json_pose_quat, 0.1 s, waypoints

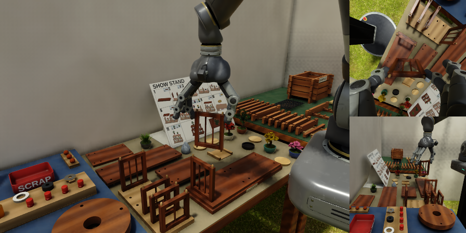R 441 -1 257, 0 1 -100, 97 25 1, 85, tips 0 -57 176, 30 95 175, 0 51 178, -30 97 175. Base. Camera 61 625 524, 60 -72 -35, -78 -63 -3
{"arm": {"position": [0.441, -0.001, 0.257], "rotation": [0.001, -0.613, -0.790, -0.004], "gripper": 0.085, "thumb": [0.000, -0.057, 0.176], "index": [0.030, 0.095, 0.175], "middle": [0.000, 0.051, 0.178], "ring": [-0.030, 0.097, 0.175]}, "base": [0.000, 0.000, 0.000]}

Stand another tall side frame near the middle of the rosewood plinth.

{"arm": {"position": [0.401, -0.054, 0.211], "rotation": [0.001, -0.736, -0.677, 0.001], "gripper": 0.071, "thumb": [0.000, -0.030, 0.173], "index": [0.030, 0.095, 0.177], "middle": [0.000, 0.010, 0.169], "ring": [-0.030, 0.094, 0.176]}}
